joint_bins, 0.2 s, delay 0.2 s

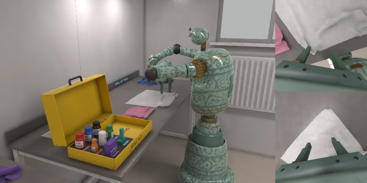R joints 113 16 -112 87 -106 84 -103, 542 -56 106, 12 0 -99, -54 -84 -6, 69. L joints 95 40 -89 136 123 -112 100, 331 131 104, 0 1 -100, -55 -83 -1, 68. Torso joints 289. Base. Camera -252 1864 667, 41 -86 -30, -90 -43 -1

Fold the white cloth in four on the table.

120 109 126 101 131 125 98 159 128 114 119 123 120 134 159 158 128 128 128 128
